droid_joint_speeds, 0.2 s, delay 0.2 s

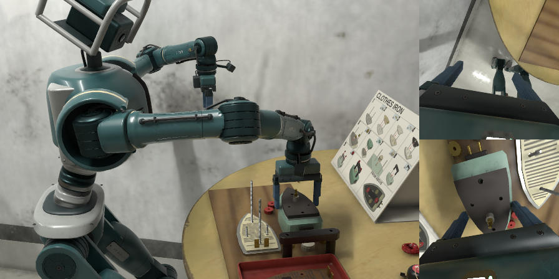R joints 97 17 -117 73 104 -69 142, 539 -93 842, 0 0 -100, -100 0 0, 98. L joints 95 73 -77 126 -78 104 -126, 341 297 1009, 0 1 -100, 0 -100 -1, 110. Torso joints 352. Base. Camera 203 -1235 1467, 9 93 -35, 99 -10 -4

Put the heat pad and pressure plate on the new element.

[0.00, 0.01, 0.00, 0.01, -0.01, 0.01, 0.00, 0.46, 0.00, 0.00, 0.00, 0.00, 0.00, 0.00, 0.00, 0.00, 0.000, 0.000, 0.000, 0.00]
